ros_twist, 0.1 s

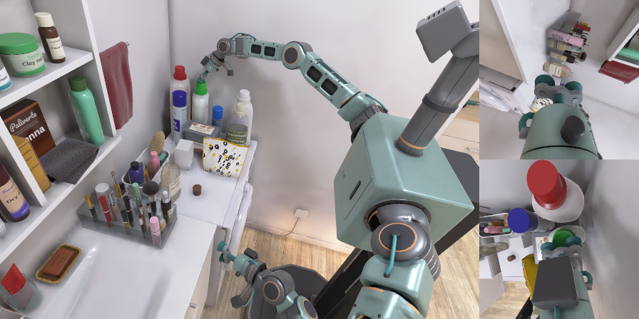R 761 -532 1169, 53 13 -83, 13 -99 -7, 40. L 438 199 1017, 87 -42 -26, 24 -11 97, 40. Camera 386 598 1736, 9 -75 -66, -97 -23 13

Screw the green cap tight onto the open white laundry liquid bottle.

right_twist: {linear: {x: 0.004, y: -0.004, z: 0.003}, angular: {x: -0.12, y: -0.08, z: 0.24}}
right_gripper: {position: 0.040}
left_twist: {linear: {x: 0.000, y: 0.000, z: 0.000}, angular: {x: 0.00, y: 0.00, z: 0.00}}
left_gripper: {position: 0.040}
